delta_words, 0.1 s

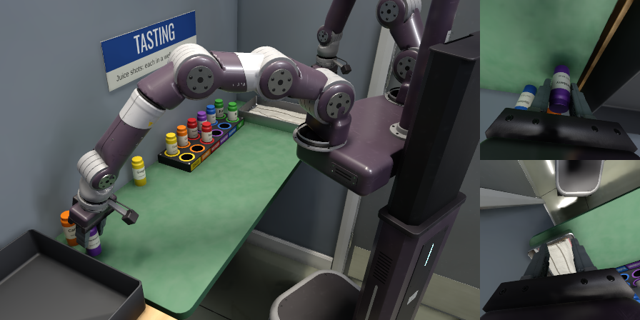R 295 556 1277, 0 100 0, -67 0 -74, 44. L -344 650 676, -31 94 15, -46 -1 -89, 36. Base. Camera 706, 1 54 84, 100 -2 0

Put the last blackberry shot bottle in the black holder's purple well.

R right 0 L up 3 close 4 B500500500
